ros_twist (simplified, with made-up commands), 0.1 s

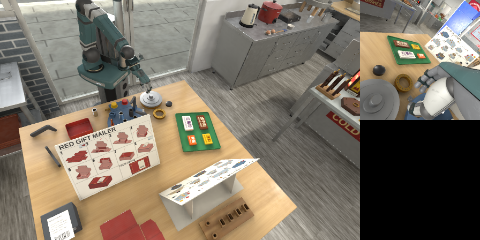R 164 497 161, -6 5 -100, 34 94 2, 33, tips 15 24 124, 24 71 125, 6 71 125. Base. Camera 980 984 1007, -63 -17 -76, -41 90 13

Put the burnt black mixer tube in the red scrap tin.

twist: {linear: {x: 0.142, y: -0.015, z: 0.013}, angular: {x: 0.05, y: 0.17, z: -0.47}}
gripper: {position: 0.037}
thumb: {thumb_x: 0.000, thumb_y: 0.000, thumb_z: 0.000}
index: {index_x: 0.000, index_y: 0.000, index_z: 0.000}
middle: {middle_x: 0.000, middle_y: 0.000, middle_z: 0.000}
cmd_vel: {linear: {x: 0.000, y: 0.000}, angular: {z: 0.00}}
